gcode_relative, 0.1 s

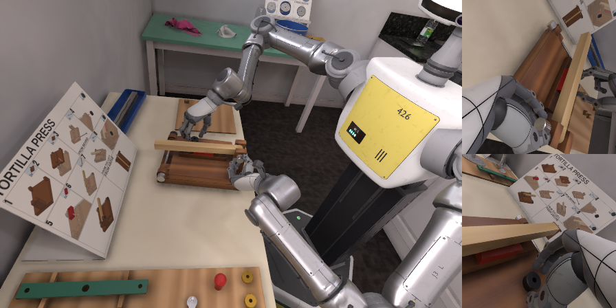R 563 -320 85, 10 -1 -100, 96 26 9, 37, tips 14 24 134, 25 77 135, 7 78 135, -11 44 71. L 449 -148 106, -32 -94 -9, -63 14 76, 16, tips 16 -35 134, 26 -67 135, 6 -67 135, -12 -47 60. Base. Camera 751 352 663, -34 -65 -68, -93 33 15

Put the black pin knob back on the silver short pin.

T1 G91 G1 X0.4 Y-0.2 Z-2.9 A0.0 B0.0 C0.0 S28.6
T2 G91 G1 X0.0 Y0.0 Z0.0 A0.0 B0.0 C0.0 S1.1
